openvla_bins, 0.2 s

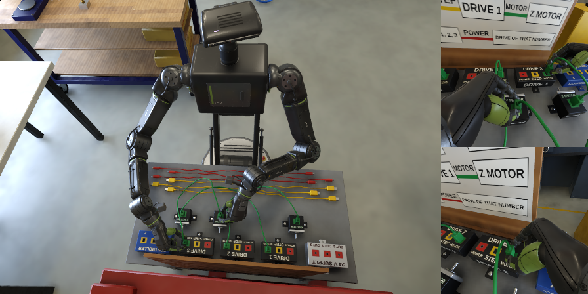R -144 371 1034, 72 35 60, -3 88 -48, 6, tips 16 32 124, 16 60 125, 7 45 62, -10 43 56, -22 42 51. L 2 272 1063, -61 36 71, -7 -91 41, 4, tips 8 -34 124, 17 -59 126, 7 -45 63, -10 -43 56, -22 -42 51. Base. Camera 1137, -8 -47 -88

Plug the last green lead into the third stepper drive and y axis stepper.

128 128 128 128 128 128 0 128 128 128 128 128 128 128 128 128 128 128 128 128 128 128 128 127 129 128 128 128 0 129 125 126 129 130 126 128 128 128 128 128 128 128 128 128 128 128 128
